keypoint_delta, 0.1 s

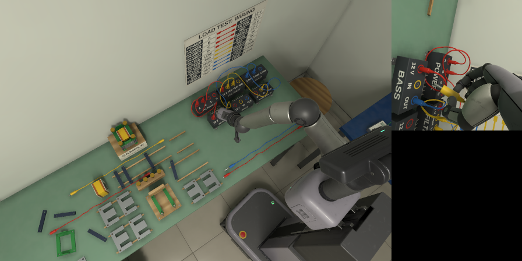R 154 1172 596, 25 78 58, -93 4 35, 2, tips 16 28 90, 16 48 92, 6 38 53, -9 36 47. Base. Camera 1329, 1 92 40, 100 -1 0

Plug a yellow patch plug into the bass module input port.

R483521518514462535523460534t501504498i501497498m500500500r500500500
